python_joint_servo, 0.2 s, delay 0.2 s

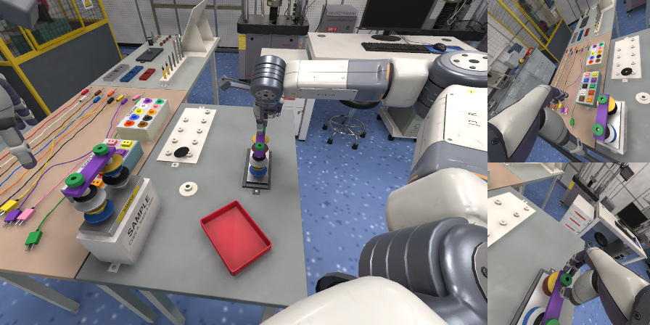R joints 111 70 -113 111 -122 82 -90, 541 -417 139, 0 1 -100, 70 -72 -1, 27, tips 16 25 124, 24 68 125, 6 66 125, -10 43 56, -22 41 51. L joints 105 29 -72 106 73 -101 73, 524 63 328, 0 0 -100, -100 0 0, 96, tips 15 12 123, 21 -106 124, 4 -106 125, -13 -107 122, -28 -104 102. Torso joints 604. Base. Head -36 45. Camera 116 -48 539, 58 -42 -70, -58 -81 0
right.servo_j([1.939, 1.225, -1.981, 1.934, -2.122, 1.428, -1.577])
right.gripper.move(0.027)
right.move_thumb(0.016, 0.025, 0.124)
right.move_index(0.024, 0.068, 0.125)
right.move_middle(0.006, 0.066, 0.125)
right.move_ring(-0.010, 0.043, 0.056)
right.move_little(-0.022, 0.041, 0.051)
left.servo_j([1.834, 0.506, -1.263, 1.857, 1.278, -1.769, 1.270])
left.gripper.move(0.096)
left.move_thumb(0.015, 0.012, 0.123)
left.move_index(0.021, -0.106, 0.124)
left.move_middle(0.004, -0.106, 0.125)
left.move_ring(-0.013, -0.107, 0.122)
left.move_little(-0.028, -0.104, 0.102)
torso.move(0.604)
base.move(0.000, 0.000, 0.000)
head.move(-0.622, 0.777)

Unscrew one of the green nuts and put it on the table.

right.servo_j([1.864, 0.926, -1.959, 1.615, -1.840, 1.891, -0.777])
right.gripper.move(0.029)
right.move_thumb(0.015, 0.025, 0.124)
right.move_index(0.023, 0.069, 0.125)
right.move_middle(0.006, 0.069, 0.125)
right.move_ring(-0.010, 0.040, 0.064)
right.move_little(-0.021, 0.040, 0.059)
left.servo_j([1.835, 0.505, -1.262, 1.856, 1.279, -1.769, 1.269])
